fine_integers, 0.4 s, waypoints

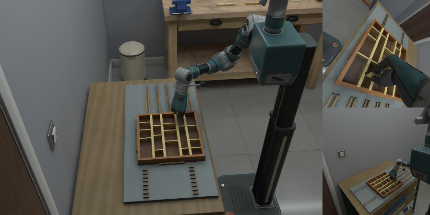R 417 -95 913, 8 -29 -95, 17 95 -27, 1, tips 15 37 125, 25 52 126, 7 55 125, -10 43 56, -22 42 51. Base. Camera 574 1251 2147, -3 -75 -66, -100 6 -2
41719,-9484,91261,2428,29952,-4273,84,1509,3747,12482,2454,5196,12617,664,5468,12527,-977,4332,5573,-2190,4160,5073,0,0,0

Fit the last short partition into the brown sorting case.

41583,-9504,91154,3276,29769,-3832,0,1974,5649,11779,2140,4222,12283,577,4655,12125,-987,4355,5557,-2120,4081,5149,0,-3,0
